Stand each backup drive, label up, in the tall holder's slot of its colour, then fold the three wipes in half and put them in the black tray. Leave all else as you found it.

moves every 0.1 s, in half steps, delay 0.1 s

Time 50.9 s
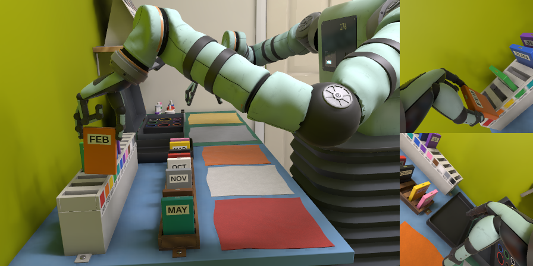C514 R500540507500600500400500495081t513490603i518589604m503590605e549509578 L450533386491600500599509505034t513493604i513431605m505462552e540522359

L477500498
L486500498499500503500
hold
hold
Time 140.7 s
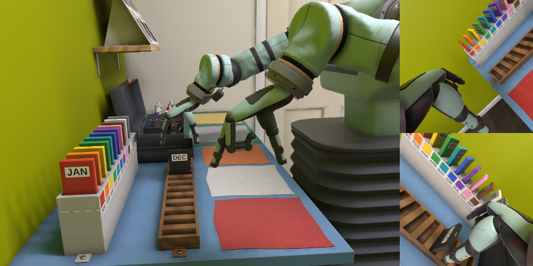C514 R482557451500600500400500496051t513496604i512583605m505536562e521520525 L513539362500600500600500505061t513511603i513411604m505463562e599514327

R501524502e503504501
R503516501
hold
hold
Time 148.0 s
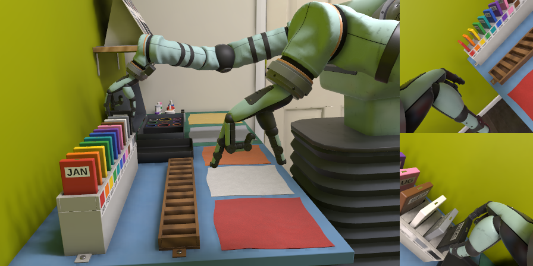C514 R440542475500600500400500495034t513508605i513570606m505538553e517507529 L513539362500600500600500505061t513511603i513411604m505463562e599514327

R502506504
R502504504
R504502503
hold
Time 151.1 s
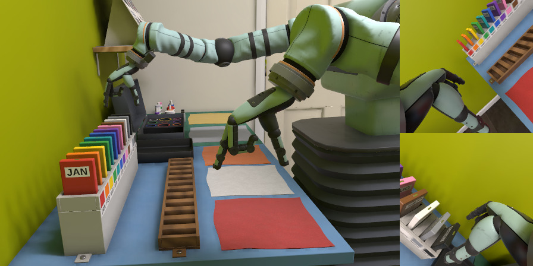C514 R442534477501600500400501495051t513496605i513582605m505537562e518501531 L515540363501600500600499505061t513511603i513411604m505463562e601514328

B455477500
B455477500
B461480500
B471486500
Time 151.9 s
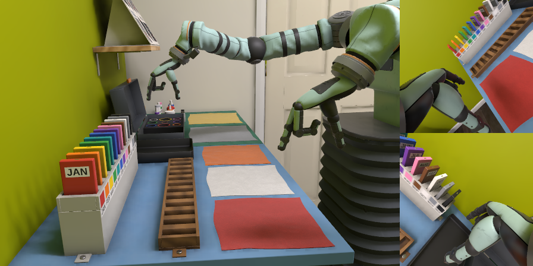C514 R468533492500600500400500495051t513496605i513582605m505537562e544501545 L541539378500600499600500505061t513511603i513411604m505463562e627514343

hold
hold
hold
hold
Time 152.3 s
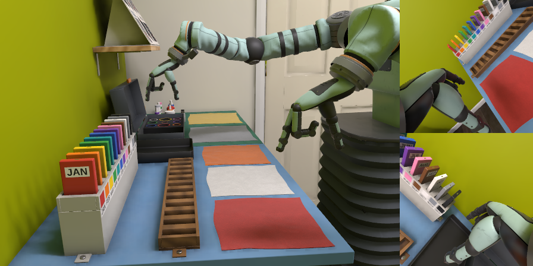C514 R468533492500600500400500495051t513496605i513582605m505537562e544501545 L542539378500600499600500505061t513511603i513411604m505463562e627514343

hold
hold
R509502505501494502500 L501498511498504501500t500499500i500501500
R517504507502488504500t500501500 L501500524497508504500
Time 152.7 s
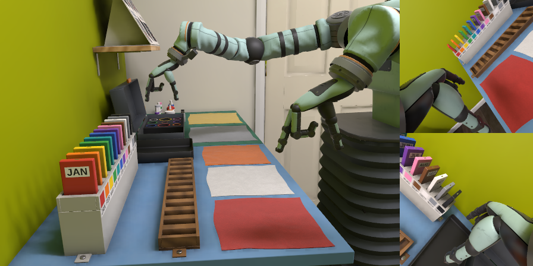C514 R467533492500600500400500495051t513496605i513582605m505537562e544501545 L541539378500600500600500505061t513511603i513411604m505463562e627514343

R522510509505480506500t500506501i500495501 L500504540495514504500
R527514509506474508500t500501500i500499500 L496508555495520504500t500499501i500501501
R528518511505474506500t500506501i500494501 L491512569494526505500
R528518511507474505500t500499499i500501499 L491516578493528508500t500498501i500502501e455538522
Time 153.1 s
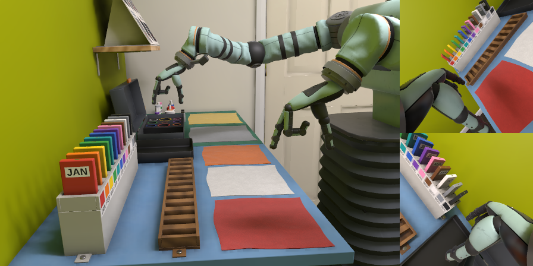C514 R472536493494600504402495479047t513499605i513580606m505537562e546505551 L540541387496600496600503492059t513510603i513412604m505463562e623516344

R528516511508472507500t500504500i500496500 L491516582491530509500e454546525
R529516510506472508500t500498499i500502499 L491514582491532509500t500498501i500502501e451542528
R529518510505472506500 L490516585493532508500
R528516511507472505500t500498500 L490516585493532508500t500498500i500502500
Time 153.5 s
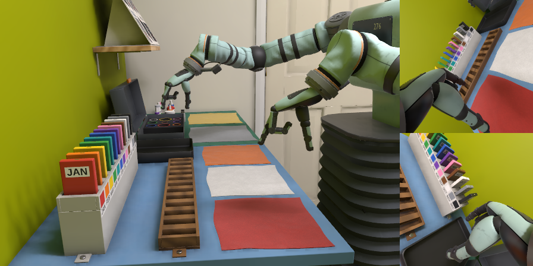C514 R478541495487599507410491458044t513500605i513578606m505537562e549509559 L537545405489599491595508469056t513507604i513414605m505463562e613524349

R528516511508472507500 L492516584493532508500t500495501i500505501
R529518510506472508500t500501500i500499500 L493516581493532508500t500498500i500501500
R529518510505472506500t500501500i500499500 L494516583493532508500
R529516510505472506500t500501500i500499500 L497514584493532508500i500499500e458536547
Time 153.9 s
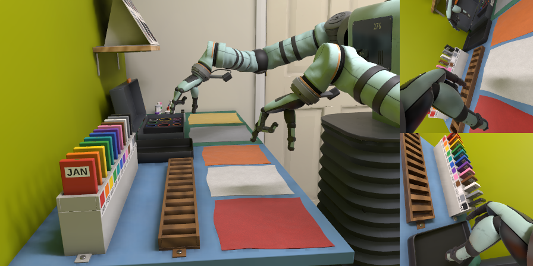C514 R484545497480597509421489439046t513499605i513579605m505537562e554512566 L535550423480597488584510446051t513504605i513418606m505463562e603532356

R528516511506474508500 L501512584493532508500t500496501i500505501
R528518511508474507500i500499500 L506512584493532508500t500498500i500502500
R529518510507472505500t500504501i500494501 L509512582491532509500t500494501i500505501
R529518510505472506500t500501500i500499500 L511510581491532509500t500500499i500499499
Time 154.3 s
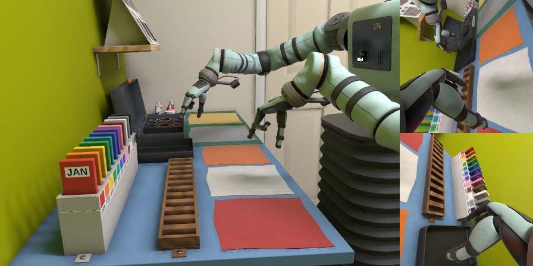C514 R489549499472596510436489424045t513500605i513578605m505537562e558514572 L534553442471595487567511427047t513502605i513420606m505463562e593539367

R529516508506472508500t500505500i500494500 L511510581493532508500t500499500i500502500
R529518510508472507500t500499499i500501499 L512510583493532508500t500493501i500508501m500500498
R529518510508472507500t500502500i500497500 L512510583493532508500t499500500i500499500m500501500
R529516508506474508500t500499500i500502500 L513510581493532508500t500495500i500504500m500501499
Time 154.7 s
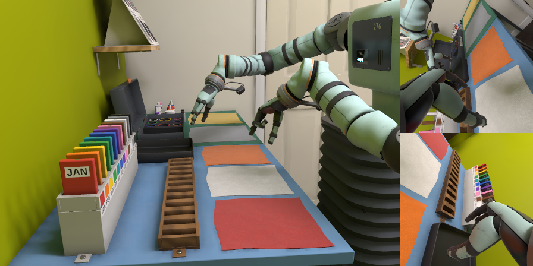C514 R495554502465593508455490411040t513503605i513574605m505537562e562514578 L536556460463592489547509412041t513498605i513424606m505463561e585542378

R527516509505474506500 L513510581493532508500t500504499i500496499m500500501
R529518508507472505500 L511510581493532508500t501500500i500500499
R527518509508472507500 L511510581493532508500t500492500i500507500m500500499
R527518509508472507500t500501500 L513510581493530508500t500501500i500499500m500500501
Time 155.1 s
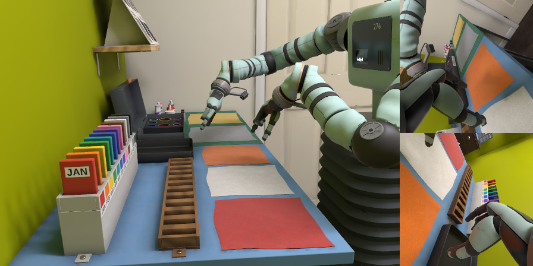C514 R501558504458591505475493403041t513503605i513575605m505537562e566514582 L538559479455589493524505403042t513498605i513423606m505463562e578543390

R526522507508472507500t500503500i500495500 L512510579494526505500t500496500i500504500m500500499
R523524506506472508500t500501500i500499500 L510510580495522504500t500503499i500498499m500500501
R516526506505474506500t500502500i500496500 L509514578499514503500t500499500i500502500
R512528503507478505500i500501500 L509520573t500492500i500509500m500500498
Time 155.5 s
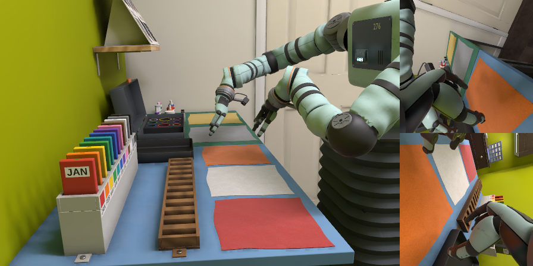C514 R505564505452588500496498400038t513504605i513573605m505537562e569514585 L540562497450586497505500400037t513495605i513427605m505463562e571541403

R509528500504486503500 L508530552t500500499i500502500m500500501
R504528500 L505538529t500496500i500506500m500500499
R503522496 L503534510t500504500i500495500m500500501
R503514496 L502522499500500500500t500503500m500500501
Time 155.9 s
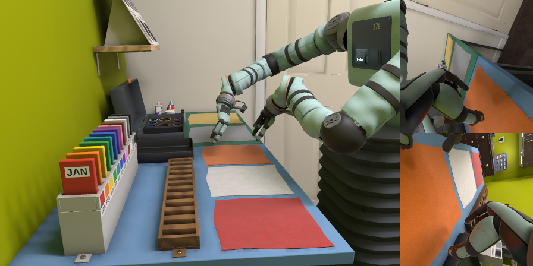C514 R506571506451587497505499400037t513505605i513574605m505537562e570516585 L541570508450586498504500400032t513492605i513432606m505463562e572543414

R501506497 L503510496
hold
hold
hold
hold
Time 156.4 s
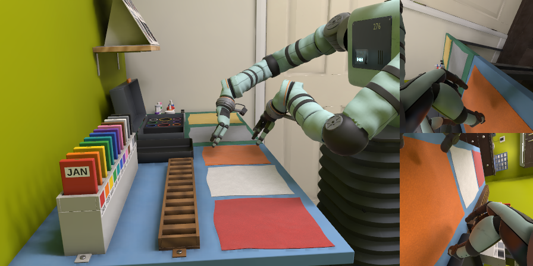C514 R506572506451587497505500400037t513505605i513574605m505537562e570517585 L541572508450586498504500400037t513495605i513427606m505464563e573544414

hold
R505496496 L503498496
R504496494
hold
L501496497
hold
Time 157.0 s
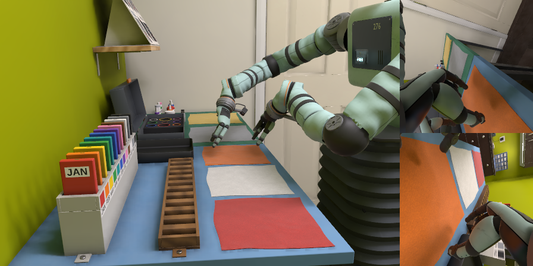C514 R506572505451587497505500400037t513505605i513574605m505537562e570517584 L541572507450586498504500400037t513495605i513427606m505464563e573544414

Rt500501500i500499500 Lt500499500i500501500
R502500499t500503500i500495500 L503500496t500495500i500503500m500500499
R502504499t500501500i500498500 L503504496t500498500i500500499m499500500
R502510499t500503500i500497500 L500510496t500497500i500503500m499500500
R500514500t500504500i500495500 L499516494t500495500i500504500m500500499
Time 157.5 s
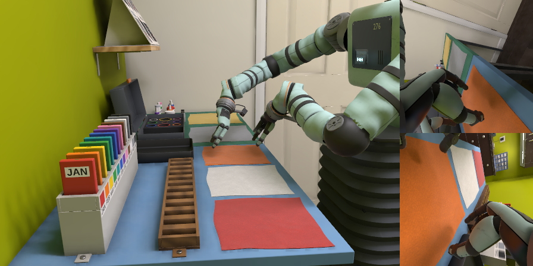C514 R506573505451587497505500400034t513507605i513571605m505537562e570518584 L541573507450586498504500400034t513492605i513429605m505464562e573545413

R500518500t500500499i500498500 L499518494t500499500i500502500m501500500
R502522499t500503500i500497500 L500520496t500499500i500502500
R502520499501500502500t500504500i500495500 L500520496t500491499i500509499m500500499
R500516500t500512499i501487498m500500498 L500516496t500499500i500502500m500500501
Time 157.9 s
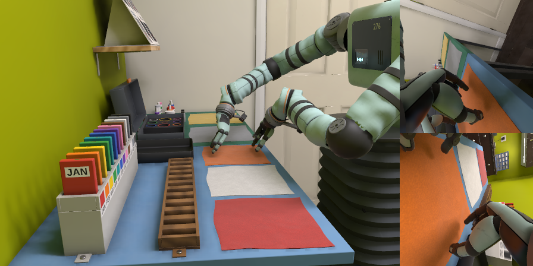C514 R506578506451587497505500400030t513509604i513567605m505537562e570520583 L541578506450586498504500400030t513490605i513432605m506464562e574546412

R502510499t500501500i500499500m500500501 L503512496t500495500i500505500m499500500
R502506499t500499500i500504500m500500501 L504508498t500502500i500497500m500500501
R502504499 L502504499
R503502496
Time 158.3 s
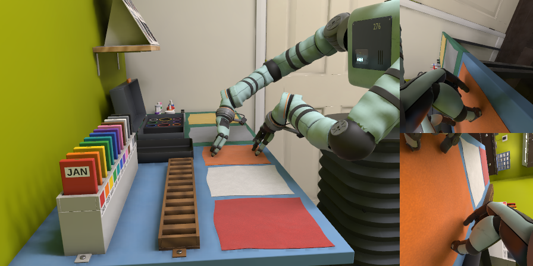C514 R506581506450587498505500400024t513513604i513564605m505536562e571522582 L541581506450586498504500400024t513486604i513435605m505464562e575546412

L502498499
Lt500501500
R502498499
hold
Ri500501500
R502500499 L502500499
Rt500501500 Lt500499500i500502500
Rt501508499i501493499m500500499 L501500497t500493500i500506500m500500499
Rt502516498i502485498m500500497 Lt501486498i501513498m500500497
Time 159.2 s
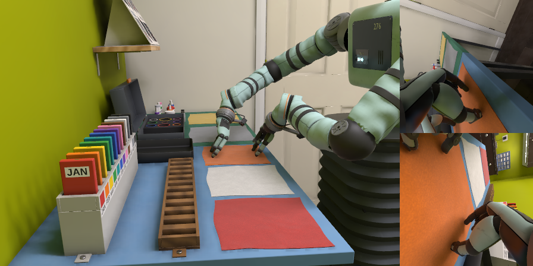C514 R506582506450587498505500400026t512513604i512566605m505537563e571522582 L541582506450586498504500400027t512488604i513434605m505464563e576547412

R501500497t502522496i502479496 Lt502478496i502520496
Rt502519495i502481495m500500497 Lt502479495i502519495m500500497
R502500499t501511498i501490498m500500497 Lt501489498i501510498m500500497
Rt501502500i500499501 Lt500513503i499487503m500500502
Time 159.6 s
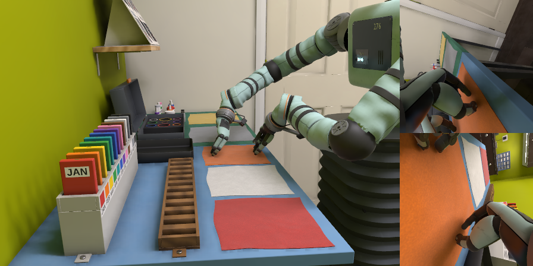C514 R506582506450587498505500400004t513528602i514551603m505537560e571522582 L541582506450586498504500400005t513473602i514448603m505464560e576547412

Rt500498502i499503503 Lt499516504i498485504m500500502
Rt500492503i499508503m500500502 Lt499516503i498486503
Rt499487503i498513503m500499503 Lt500511502i499491502m500500502
Rt499486503i498514503m500499503 Lt501508501
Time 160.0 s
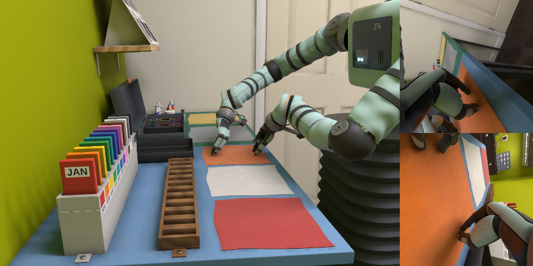C514 R506582506450587498505500400000t513533602i514546602m506537557e571522582 L541582506450586498504500400011t512477604i513443604m505464560e576547412

Rt500486502i499514502m500500503 Li500495501
Rt500489501i499512502
Rt501491500i499511501
Ri500509501 Lt502502500
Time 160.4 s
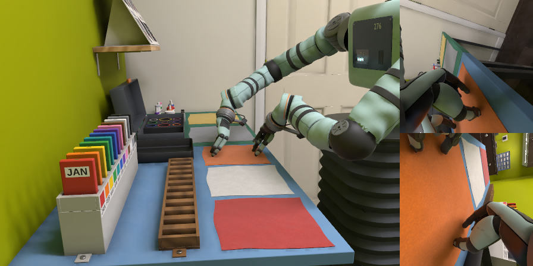C514 R506582506450587497505500400016t512519605i513558605m506536562e571522582 L541582506450586498504500400021t512485605i513439606m505464562e576547412

Ri500509501 Lt502501500
Rt501499500 Lt502500500
Rt501504500i500499500 Lt501498500i500501500
Rt501513498i501490498m500500499 Lt501490498i501509498m500500499
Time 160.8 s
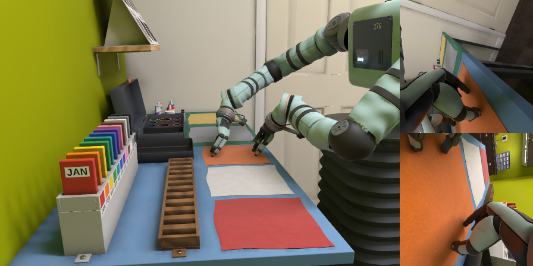C514 R506581506450587497505500400023t512514604i512561605m506536562e571522582 L541582506450586498504500400021t512485605i513439606m505464562e575547412

Rt502521496i503482495m500500497 Lt502482496i502517496m500500497
Rt502522495i503480494 Lt502478494i503521493
Rt502516496i502484495m500500497 Lt502483495i502517494m500500497
Rt501510497i501491497m500500497 Lt501489497i501509497m500500497
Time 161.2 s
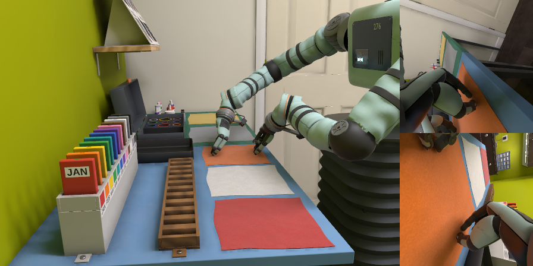C514 R506582506450587498505500400000t513533601i515544601m506536559e571522582 L541582506450586498504500400000t513468601i515456601m505464559e576547412

Rt500490504i498512505m500500503 Lt499510504i498488505m500500503
Rt500492503i499508504 Lt500508503i499492504
Rt500492503i498509504 Lt499507503i498491503
Rt501502500i500500501 Lt500499500i500499500
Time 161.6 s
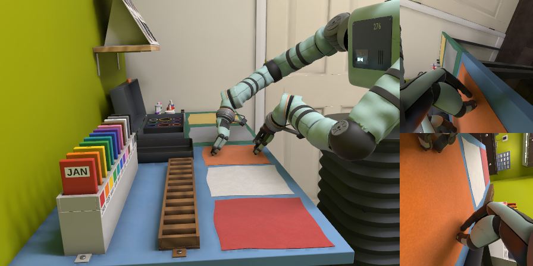C514 R506582506450587498505500400001t513529603i514548604m506536561e571522582 L541582506450586498504500400002t513472603i514451604m506464561e576547412

Rt501511497i501493498m500500498 Lt501492498i501506498m500500498
Rm500500497 Lt502486496i502512496m500500497
Rt501509497i501492497 Lt502486495i502513495
Rt499493503i499506502m500500502 Lt502488496i502510496m500500497
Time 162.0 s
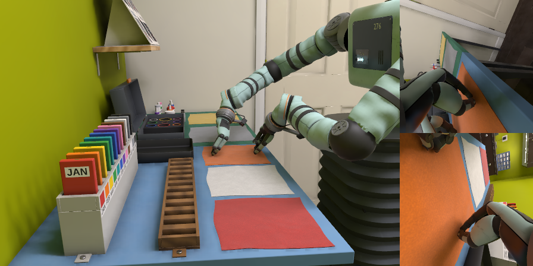C514 R506582505450587497505500400000t513536602i514545603m506536560e571522582 L541582506450586498504500400000t513465602i514456602m506464560e576547412

Rt499494503i499504502 Lt501492497i501507497m500500497
Rt500496501i500503501 Lt499506503i498493503m500500504
Rt501507498i501495499m500500499 Lt500505502i499493503
Rt502516494i502487495m500500497 Lt500497500i500501500m500500503
